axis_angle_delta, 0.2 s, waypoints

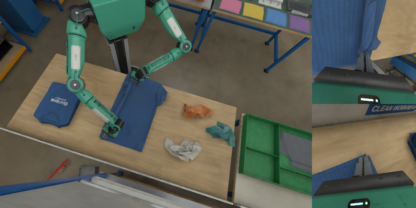R 663 -447 864, -6 -64 -77, -78 -45 44, 3. L 315 -47 877, -34 -35 -87, -61 -62 49, 4. Base. Camera 1006 -286 2123, -30 24 -93, 47 88 8

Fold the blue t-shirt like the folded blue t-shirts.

right position: 0.5 0.6 -1.2; rotation: -0.71 0.56 -0.43 3.4; gripper: 0.6
left position: 0.9 0.8 -2.1; rotation: -0.73 0.69 0.01 3.8; gripper: 0.5
base: 0.0 0.0 0.0
